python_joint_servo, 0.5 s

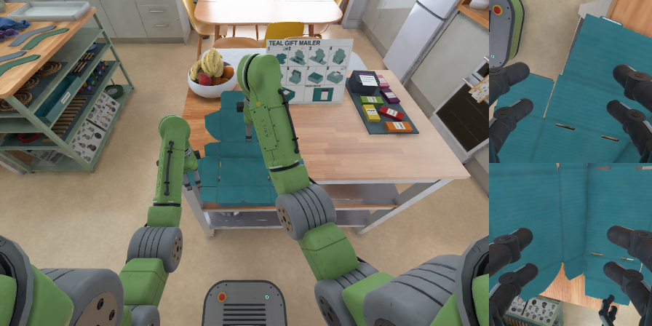R joints -21 10 70 49 118 142 -38, 599 -30 240, 33 0 -94, -94 -1 -33, 63, tips 18 -39 146, 18 39 146, -18 39 146, -18 -40 146. L joints 0 -9 62 59 57 -144 -105, 510 198 62, 0 0 -100, 95 30 0, 71, tips 19 44 147, 18 -43 147, -18 -43 147, -18 44 147. Torso joints 793. Base. Head 0 55. Camera 109 2 728, 57 0 -82, 0 -100 0
right.servo_j([-0.369, 0.166, 1.225, 0.848, 2.051, 2.472, -0.666])
right.gripper.move(0.063)
right.move_thumb(0.018, -0.039, 0.146)
right.move_index(0.018, 0.039, 0.146)
right.move_middle(-0.018, 0.039, 0.146)
right.move_ring(-0.018, -0.040, 0.146)
left.servo_j([-0.002, -0.159, 1.074, 1.026, 1.002, -2.522, -1.833])
left.gripper.move(0.071)
left.move_thumb(0.019, 0.044, 0.147)
left.move_index(0.018, -0.043, 0.147)
left.move_middle(-0.018, -0.043, 0.147)
left.move_ring(-0.018, 0.044, 0.147)
torso.move(0.793)
base.move(0.000, 0.000, 0.000)
head.move(-0.001, 0.959)

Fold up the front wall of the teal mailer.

right.servo_j([-0.471, -0.352, 1.108, 1.380, 2.167, 2.233, -0.395])
right.gripper.move(0.057)
right.move_thumb(0.018, -0.038, 0.147)
right.move_index(0.018, 0.039, 0.147)
right.move_middle(-0.018, 0.038, 0.146)
right.move_ring(-0.018, -0.038, 0.146)
left.servo_j([-0.121, 0.055, 1.034, 0.741, 0.855, -2.319, -1.168])
left.gripper.move(0.084)
left.move_thumb(0.019, 0.049, 0.147)
left.move_index(0.018, -0.049, 0.147)
left.move_middle(-0.018, -0.049, 0.147)
left.move_ring(-0.018, 0.049, 0.147)
head.move(0.002, 0.958)
